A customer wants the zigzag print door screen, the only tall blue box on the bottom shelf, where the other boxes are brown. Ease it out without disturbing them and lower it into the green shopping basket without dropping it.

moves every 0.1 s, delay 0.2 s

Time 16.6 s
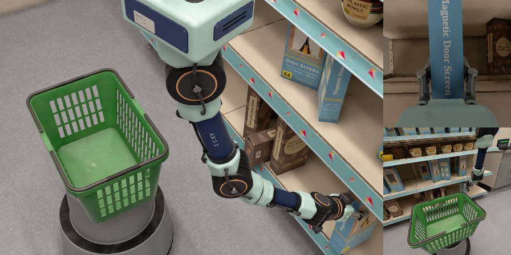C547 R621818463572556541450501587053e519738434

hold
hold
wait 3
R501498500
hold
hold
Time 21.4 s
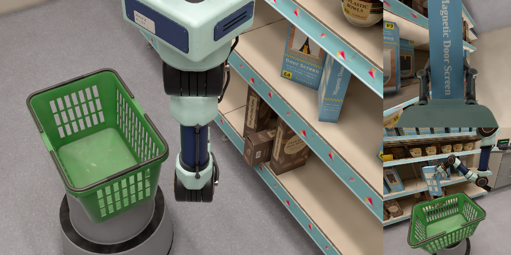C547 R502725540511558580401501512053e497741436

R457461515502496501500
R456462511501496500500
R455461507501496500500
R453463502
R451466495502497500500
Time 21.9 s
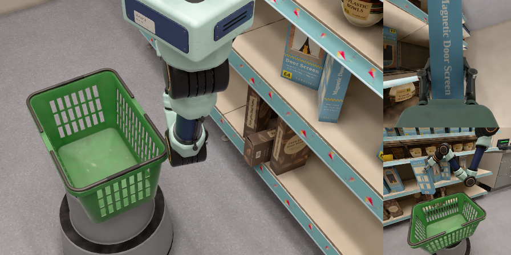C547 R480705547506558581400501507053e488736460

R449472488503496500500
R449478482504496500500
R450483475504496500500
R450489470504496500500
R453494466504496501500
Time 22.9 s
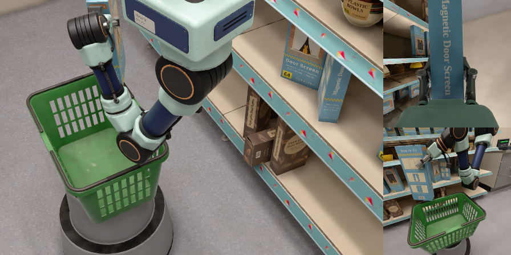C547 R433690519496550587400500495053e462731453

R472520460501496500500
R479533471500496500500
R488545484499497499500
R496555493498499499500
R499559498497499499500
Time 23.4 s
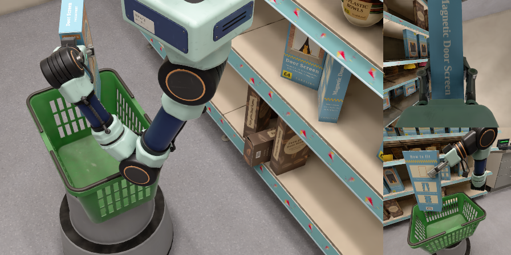C547 R420703502491549587401500489053e470736440

R500560499496499499500
R500560500496499499500
R500560500497500499500
R500556500497500499500
R501550499497499499500
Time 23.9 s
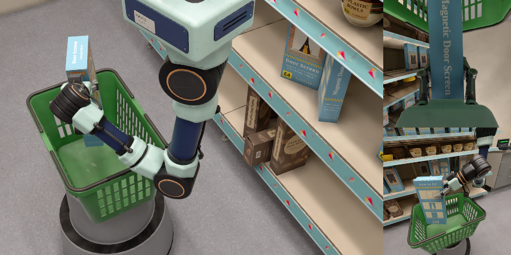C547 R420733501491553584401500489053e489741435

R501536499497499499500
R501518500
hold
hold
hold
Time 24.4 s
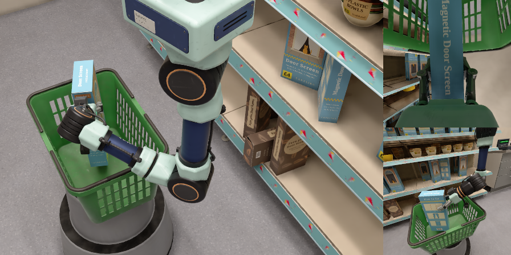C547 R420748501491556582401501489053e494741433

hold
hold
R499500500
R499500500501500501500
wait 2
R500511500
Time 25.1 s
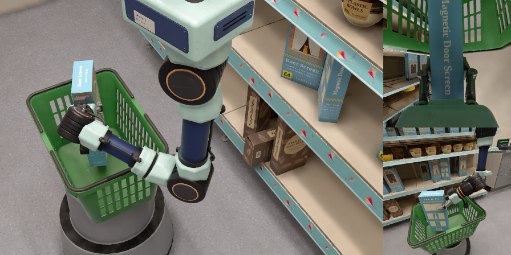C547 R420748501490556582401500489053e495741433

R500522500
R500526500
R500522499
R500516499
R500510499
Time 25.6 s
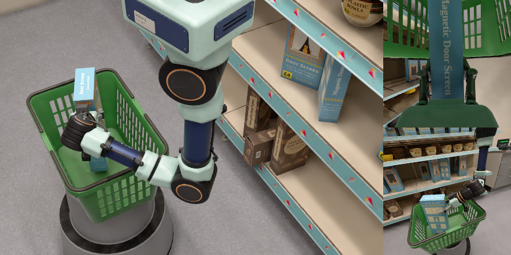C547 R420757501491556583401500489053e497741432

hold
hold
R500502500500500500540
R500502500499500500540
R500501500500500500540
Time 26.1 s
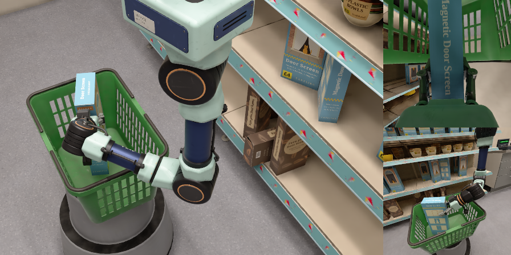C547 R420760501491556582401500489056e498741432

hold
hold
hold
R500499500
R501495495
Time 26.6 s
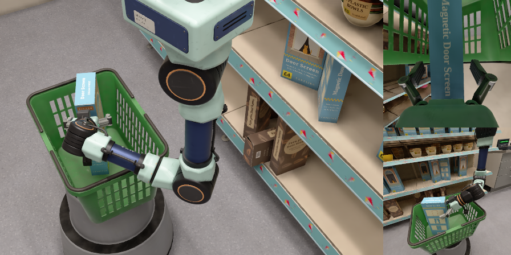C547 R420760501491556582401500489096e498741432

R501488488
R502477478
R503466472
R503457470
R503453471
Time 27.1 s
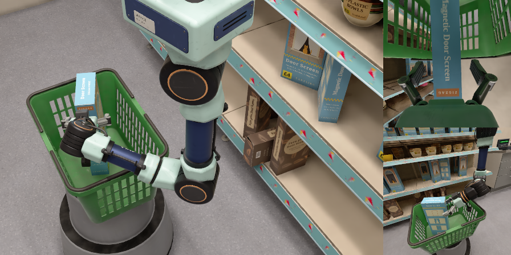C547 R421751493490556582401500488096e499741432

R502453474
R502456479
R501456489502501500500
R500456496504501500500
R499470500
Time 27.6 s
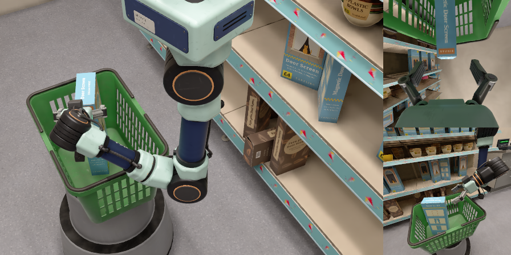C547 R422728481490555583401499488096e490741433

hold
R501498501
hold
hold
hold
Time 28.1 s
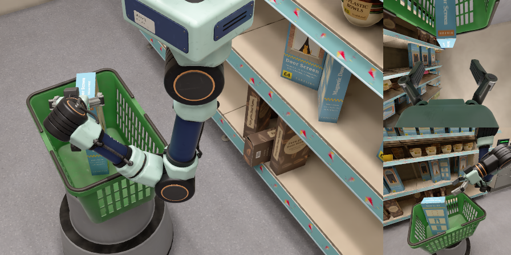C547 R422720482490553584401500489096e485740432

hold
hold
hold
hold
hold
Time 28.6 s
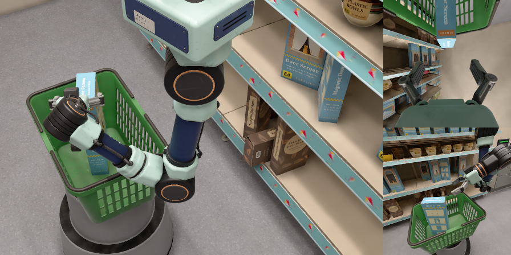C547 R422720481490553584401500489096e485740432

hold
hold
hold
hold
hold
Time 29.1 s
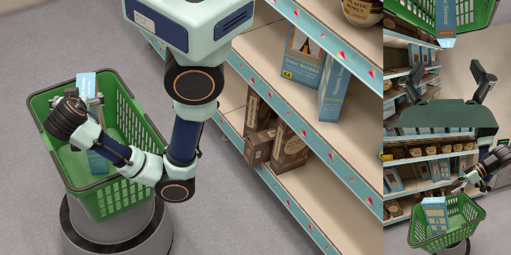C547 R422720481490553584401500489096e485740432

done
